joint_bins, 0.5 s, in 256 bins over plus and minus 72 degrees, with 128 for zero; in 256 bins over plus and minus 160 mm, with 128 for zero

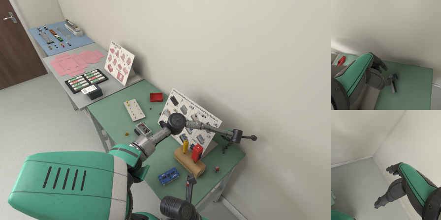R joints 125 18 -75 101 -98 103 -100, 429 39 345, 0 0 -100, 100 0 0, 96, tips 15 -12 123, 21 106 124, 4 106 125, -13 107 122, -28 104 102. L joints 115 66 -123 61 67 -84 102, 493 660 65, 0 1 -100, 24 -97 -1, 14, tips 15 -26 124, 15 -67 126, 7 -43 74, -10 -40 66, -22 -40 59. Torso joints 230. Base. Camera 359 -129 1036, -25 67 -70, 94 34 -1

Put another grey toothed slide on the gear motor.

128 128 128 128 128 128 128 255 128 128 128 128 128 128 128 128 128 128 128 128 128 128 128 126 133 128 135 124 135 127 37 128 128 128 128 128 128 128 128 128 128 128 128 128 128 128 128 128 128 128
